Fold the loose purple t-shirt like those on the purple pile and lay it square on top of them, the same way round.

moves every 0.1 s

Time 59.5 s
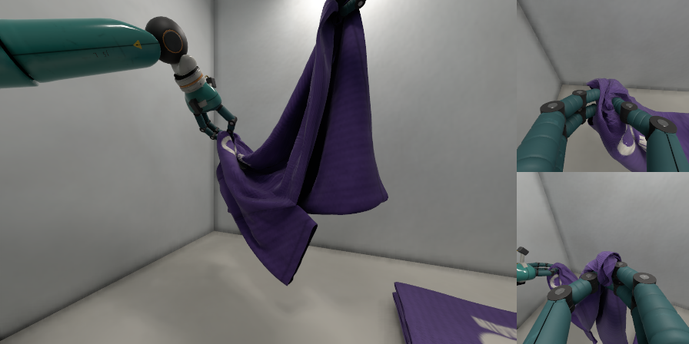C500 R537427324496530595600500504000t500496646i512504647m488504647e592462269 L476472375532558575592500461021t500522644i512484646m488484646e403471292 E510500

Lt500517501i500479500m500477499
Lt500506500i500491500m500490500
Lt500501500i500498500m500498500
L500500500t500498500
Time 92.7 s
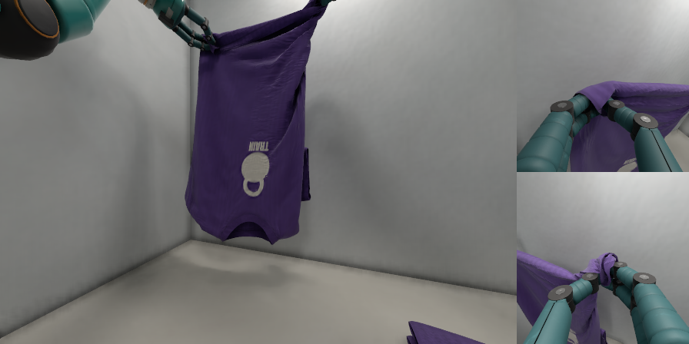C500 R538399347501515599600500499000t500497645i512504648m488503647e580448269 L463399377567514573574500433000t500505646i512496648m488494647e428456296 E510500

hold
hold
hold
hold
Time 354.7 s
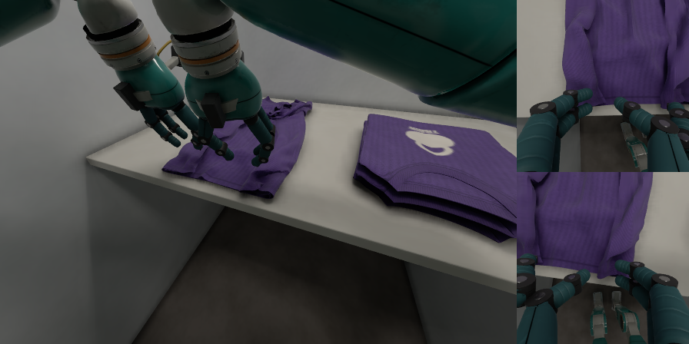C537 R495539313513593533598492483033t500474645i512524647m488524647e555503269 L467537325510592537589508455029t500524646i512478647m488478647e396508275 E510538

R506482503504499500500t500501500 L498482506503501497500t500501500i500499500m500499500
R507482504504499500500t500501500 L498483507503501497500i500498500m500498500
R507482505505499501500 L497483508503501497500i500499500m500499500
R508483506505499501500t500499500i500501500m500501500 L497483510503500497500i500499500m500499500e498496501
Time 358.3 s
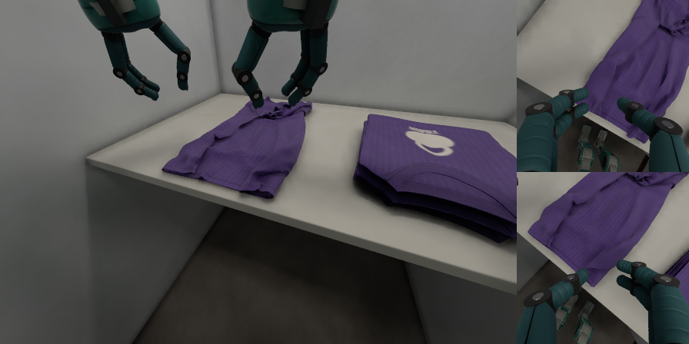C537 R508517318494591542592489537037t500473646i512526647m488526647e577491270 L459517336508593536598485516038t500528646i512473647m488473647e394491282 E510538

R496508495496490497500 L499507495494487498500e500494503
R496509495497490498500 L499509494494487498500e501496502
R496510495497490498500 L499509494494487498500e500495502
R497510496496490497500 L499508495494487498500e501496502
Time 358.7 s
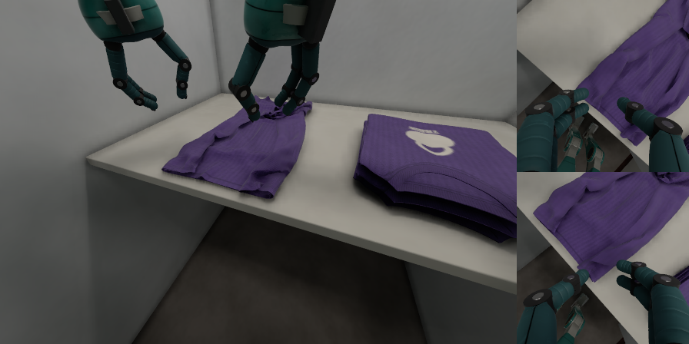C537 R506521315491593536585488552037t500473646i512526647m488526647e577491270 L459520334504596529592485536038t500528646i512473647m488473647e393488283 E510538

R497510496496490497500 L499510496494487498500e501496502
R497509497497490497500 L499510496494487498500e500495502
R497511497497490497500 L499510496494487498500e501498501
R497512497496490498500 L500511496494487498500
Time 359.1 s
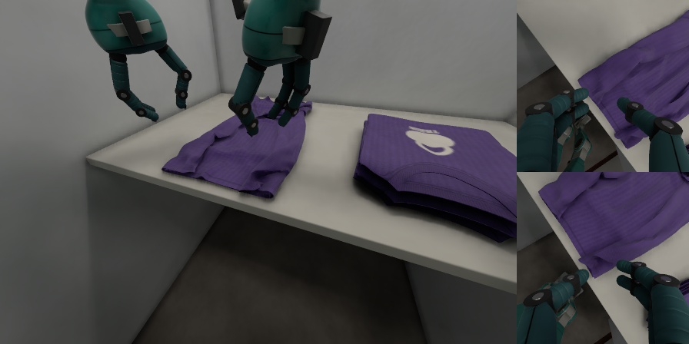C537 R504525314491595529575487564037t500473646i512526647m488526647e576492271 L458524332502598521582487555038t500528646i512473647m488473647e394487284 E510538

R497511497496490498500 L500511497494487498500
R498513497496490497500 L499513497494487498500
R498512498497490497500 L499512498494487498500e501502500
R498512498497490497500t500499500i500501500m500501500 L499512498494487498500e500496501
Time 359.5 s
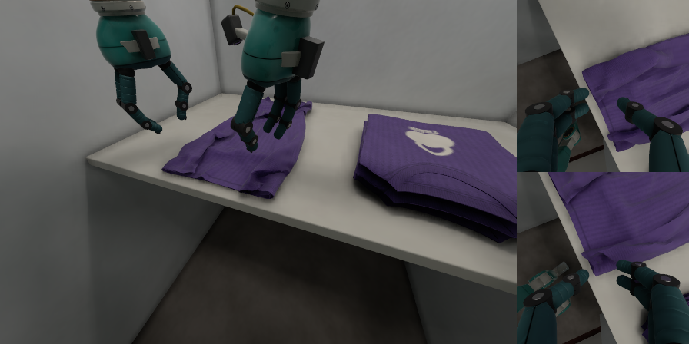C537 R503531313491597522564489576037t500473646i512526647m488526647e575492270 L458530330502599512570490571038t500528646i512473647m488473647e395489284 E510538

R498512498497489498500 L499511498494487498500e500499501
R499513499496490498500 L500512498494487498500e502505500
R499514499496490497500 L500514499494487498500
R499513500497490497500 L500512500495487498500
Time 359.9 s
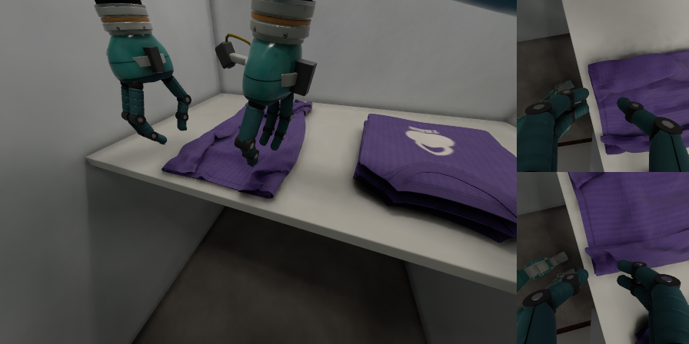C537 R503536312491598515551491585038t500472646i512527647m488527647e574493271 L458535329503600503554495584038t500528646i512473647m488473647e396490284 E510538

R499514500497490497500 L499514499494487498500
R500515499497491498500 L499515499494488498500
R500516500498494499500 L500516500497493499500
R500518500 L500518500499497499500
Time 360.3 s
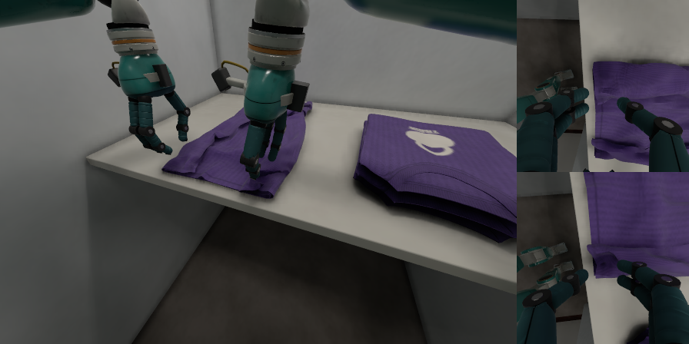C537 R503543312493599510540493592038t500472646i512527647m488527647e572495270 L458541329506600497539501592038t500528646i512473647m488473647e397494283 E510538

R500518500 L500519500
R500518500 L500518500
R500514500500500500500 L500514500
R500510500 L499510499
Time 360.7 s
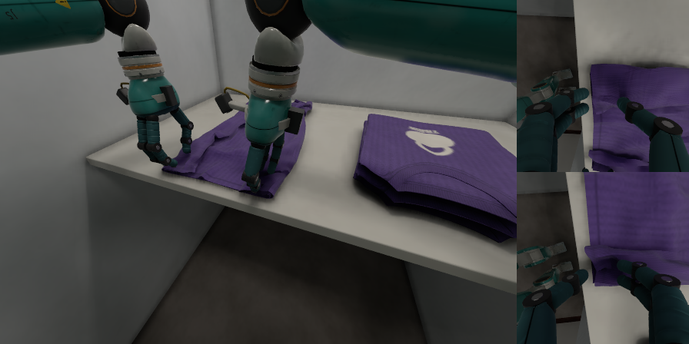C537 R503550312493599510539494592038t500472646i512527647m488527647e572498269 L458549329507600496539501592038t500528646i512473647m488473647e397497282 E510538

L500505500
L500502500
R500500500
hold
hold
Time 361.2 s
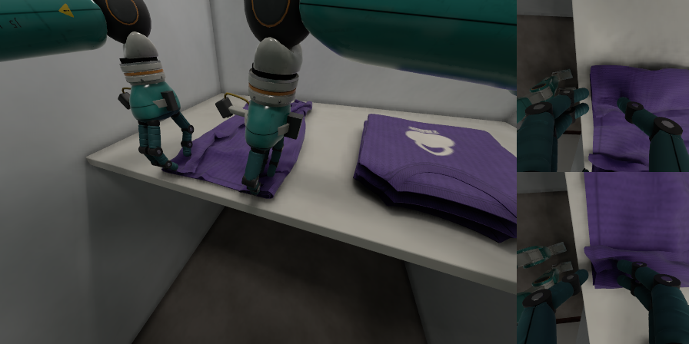C537 R503552312493599510539494592038t500472646i512527647m488527647e571499269 L458550329507600496539501592038t500528646i512473647m488473647e397498282 E510538

L500502500
L500505500
L500506500
L500505500
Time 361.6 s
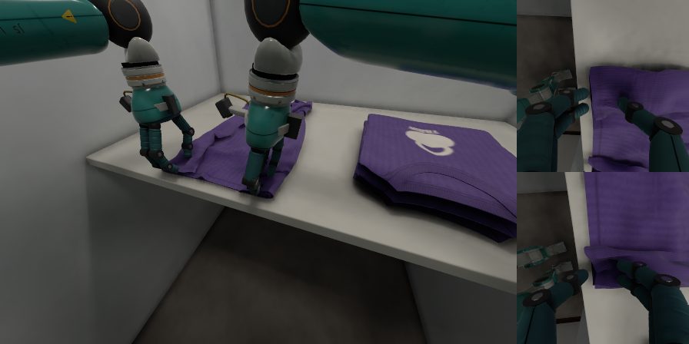C537 R503552312493599510539494592038t500472646i512527647m488527647e571499269 L458552329507600496539501592038t500528646i512473647m488473647e397498281 E510538

L500504500
L500504500
L500503500
L500503500
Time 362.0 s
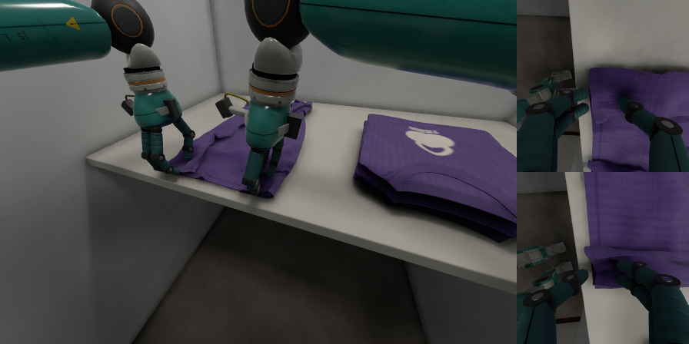C537 R503552312493599510539494592038t500472646i512527647m488527647e571499269 L458554329507600496539501592038t500528646i512473647m488473647e398499281 E510538

L500503500
L500503500
L500503500
L500503500
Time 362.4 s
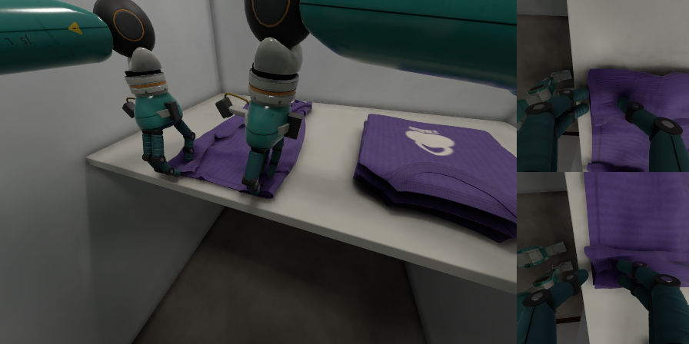C537 R503552312493599510539494592038t500472646i512527647m488527647e571499269 L458555329507600497539501592038t500528646i512473647m488473647e398499281 E510538

L500503500500500501500
L500504500
L500500500500500500500
hold
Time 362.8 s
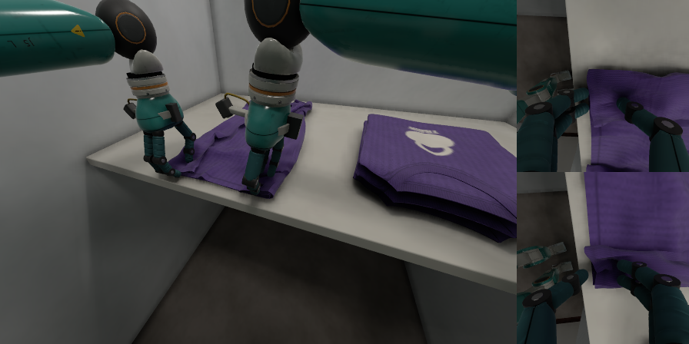C537 R503552312493599510539494592038t500472646i512527647m488527647e571499269 L458555329507600497539500592037t500527645i512473647m488473647e398500281 E510538

Lt500501500
Lt500501500
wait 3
L500501500
L500502500
hold
Li500501499m500501499
L500502499t500496499i500504499m500505499
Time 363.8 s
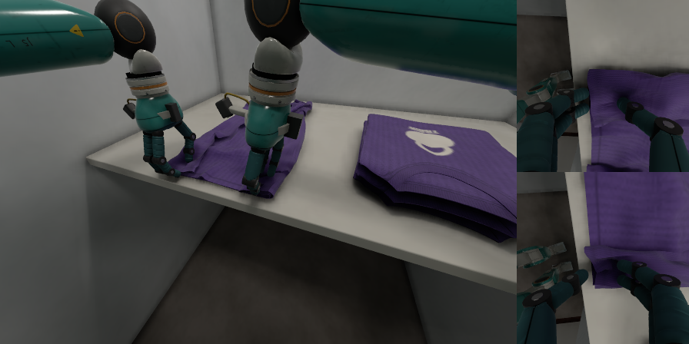C537 R503552312493599510539494592038t500472646i512527647m488527647e571499269 L458555329507600497539500592037t500528645i512474646m488474647e398500281 E510538

Lt500491498i500507498m500508498
Lt500487497i500510498m500510498
L500502500t500490497
L500502500t500496500i500504500m500504500
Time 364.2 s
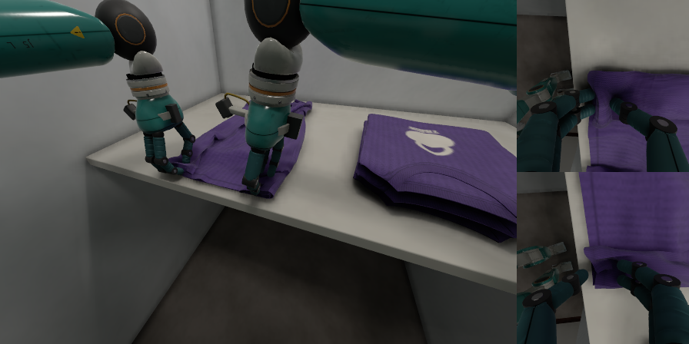C537 R503552312493599510539494592038t500472646i512527647m488527647e571499269 L458556329507600497539500592017t500517642i512483645m488483645e398500281 E510538

Lt500500501
Lt500502502i500500501m500500501
L499502500
Lm500499501
Lt500502501
Lt500504502i500498501m500498501
Lt500506502i500495501m500496500
Lt500508502i500494501m500494500
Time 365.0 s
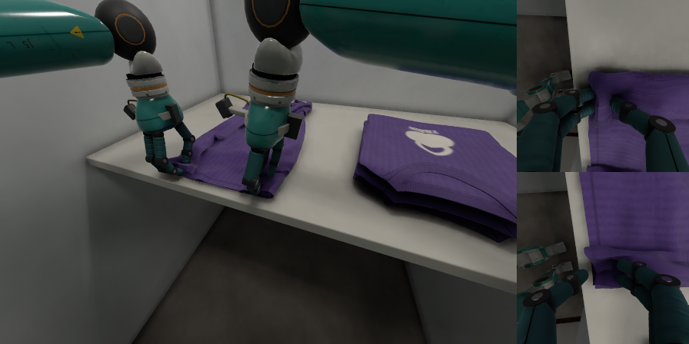C537 R503552312493599510539494592038t500472646i512527647m488527647e571499269 L458556329507600497539500592021t500518644i512480646m488481646e398500281 E510538

hold
L500502500t500508502
Lt500508502
Lt500508502i500499500
Lt500504501i500501500
L500502500t500497500i500504499m500504499
